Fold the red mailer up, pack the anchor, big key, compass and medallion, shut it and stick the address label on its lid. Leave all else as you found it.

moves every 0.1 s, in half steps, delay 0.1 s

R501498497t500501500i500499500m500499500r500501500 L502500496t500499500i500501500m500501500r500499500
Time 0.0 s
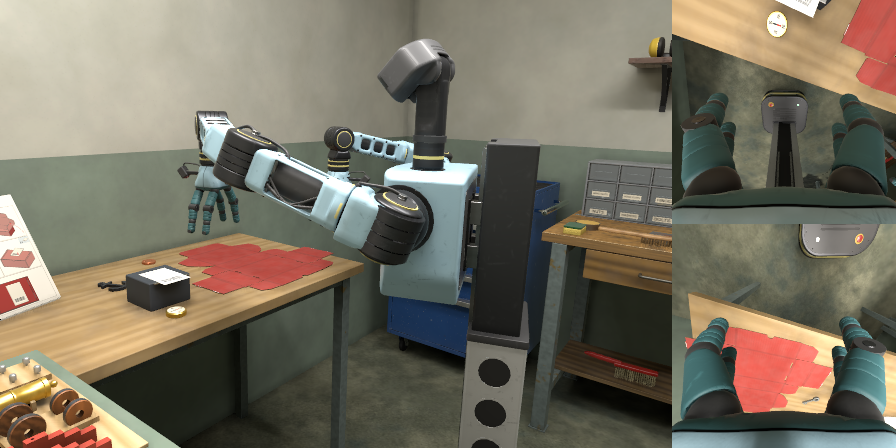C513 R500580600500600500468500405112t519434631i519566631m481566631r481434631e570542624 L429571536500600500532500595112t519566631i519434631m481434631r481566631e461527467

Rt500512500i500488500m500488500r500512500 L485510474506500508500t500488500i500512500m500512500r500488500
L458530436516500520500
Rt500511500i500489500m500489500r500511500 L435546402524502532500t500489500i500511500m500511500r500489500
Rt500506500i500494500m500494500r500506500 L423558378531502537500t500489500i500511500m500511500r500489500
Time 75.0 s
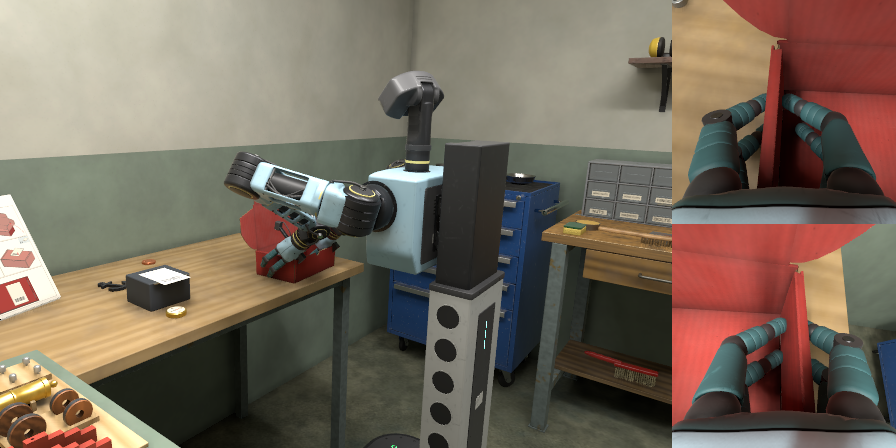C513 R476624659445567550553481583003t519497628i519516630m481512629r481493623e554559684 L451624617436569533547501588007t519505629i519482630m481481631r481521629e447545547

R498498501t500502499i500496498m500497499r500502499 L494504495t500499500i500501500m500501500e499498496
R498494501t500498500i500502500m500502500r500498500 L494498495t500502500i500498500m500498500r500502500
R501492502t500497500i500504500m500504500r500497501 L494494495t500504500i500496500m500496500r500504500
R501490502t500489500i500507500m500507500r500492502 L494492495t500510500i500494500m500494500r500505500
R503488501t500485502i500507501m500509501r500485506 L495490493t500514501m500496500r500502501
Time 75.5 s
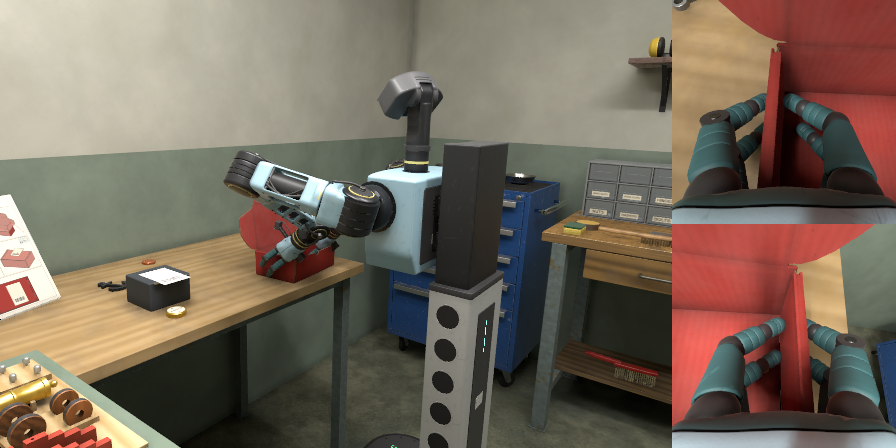C513 R476623659445566551553481583009t519493629i519519630m481515630r481490624e554559684 L450623617436568534548501588012t519507630i519479630m481478631r481524630e447544547

R503486501t500486502i500503501m500510501r500481507 L498488494i500500501m500501500r500499501
R503486501t500493502i500498501m500508501r500482506 L499488496i500503501m500503500r500495501
Ri500497500m500506501r500484504 Lr500496501
Ri500498500m500500501r500490502 L501494497
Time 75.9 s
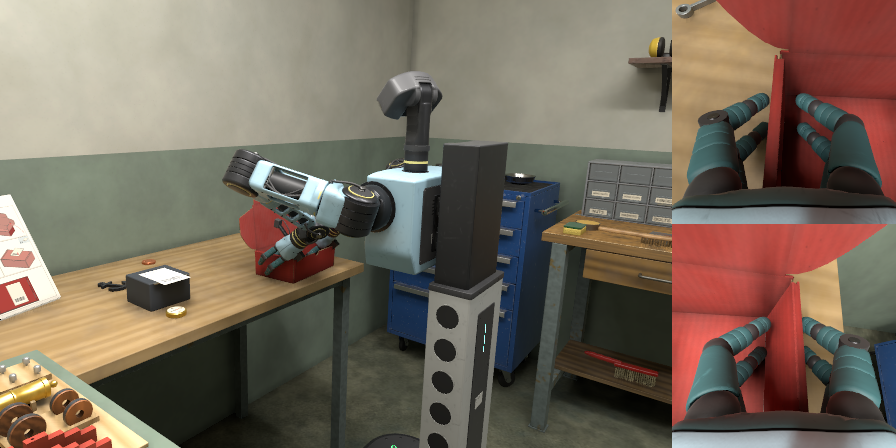C513 R476621660445566551553480582027t519479631i519522631m481525631r481469631e554558684 L450621617435567536549500587026t519520631i519478631m481478631r481523631e447543546

Rm500496500 Lt500501500
Rr500499501
Rr500502500 L502500499
Rr500505500
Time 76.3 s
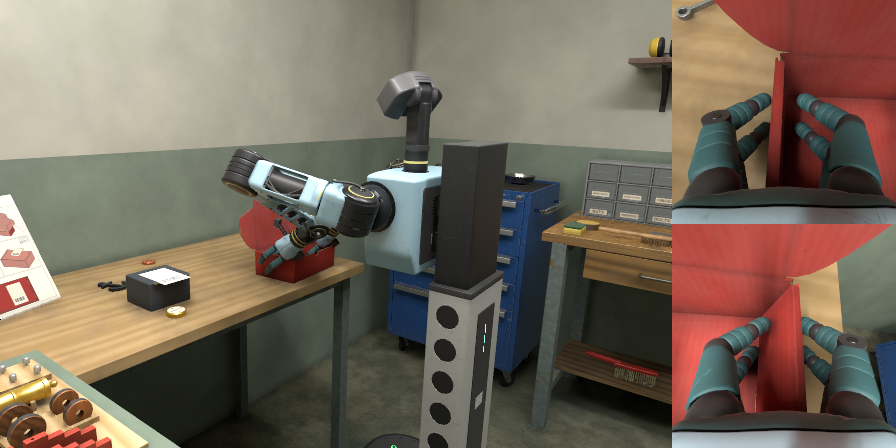C513 R476621660445566551553481583026t519479631i519521631m481522631r481462633e555558684 L450621616435567537549500587026t519521631i519479631m481479631r481521631e447543545

Rr500506499
Rr500507499
Rr500508499
Rr500508499
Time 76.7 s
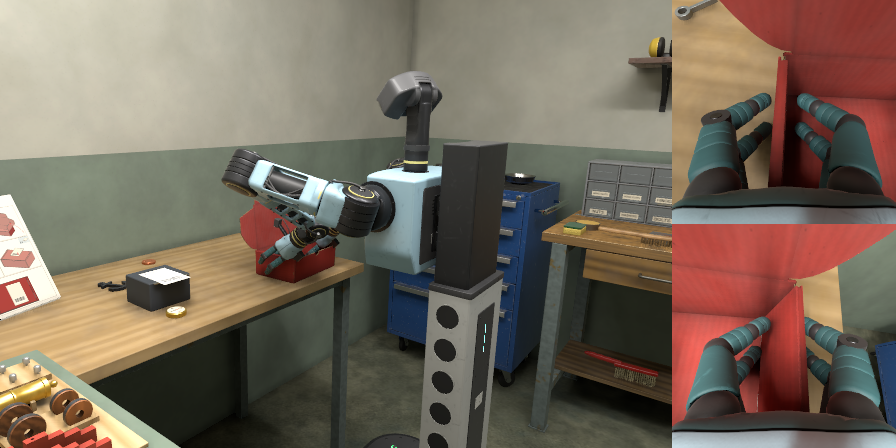C513 R476621660445566551552481583026t519479631i519521631m481522631r481466632e555558684 L450621616435567537549500587026t519521631i519479631m481479631r481521631e447543545

Rr500507499
Rr500506499
Rr500506499
Rr500505499
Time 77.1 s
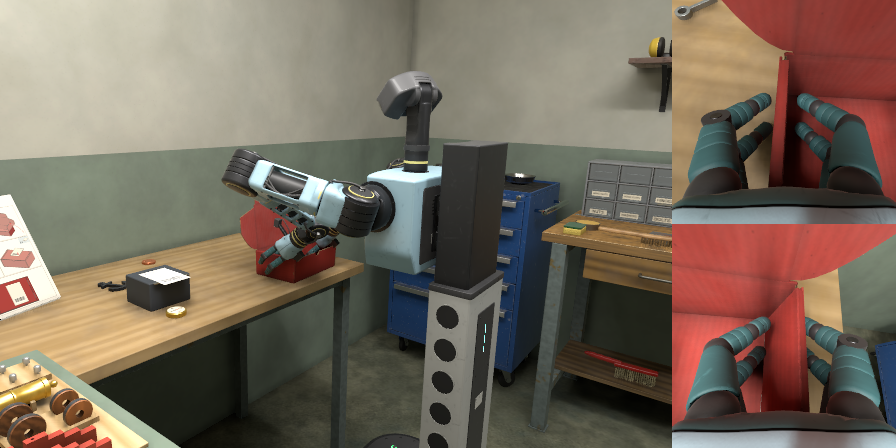C513 R476621660445566551552481583026t519479631i519521631m481522631r481471631e555558684 L450621616436567537549500587026t519521631i519479631m481479631r481521631e447543545

hold
hold
R503496501489500498500t499505500i500495500m500495500r500502500 L502504499
R502494503479500498500r500501500 L502510499
